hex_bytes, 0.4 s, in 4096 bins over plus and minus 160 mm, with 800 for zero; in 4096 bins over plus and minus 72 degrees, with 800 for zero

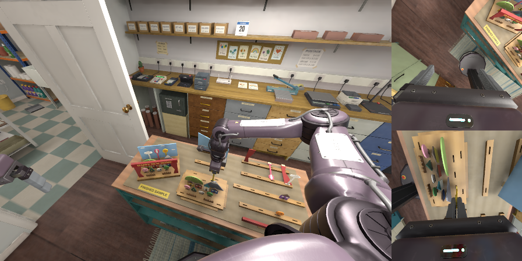R 103 622 378, 0 100 0, 30 0 95, 2. L -448 346 138, 0 100 0, 93 0 37, 110. Base. Head -22 42. Camera 777, 0 67 75, 100 -1 0

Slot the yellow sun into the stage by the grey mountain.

8007F081C800800800FEE800800800800800800000800800800800800
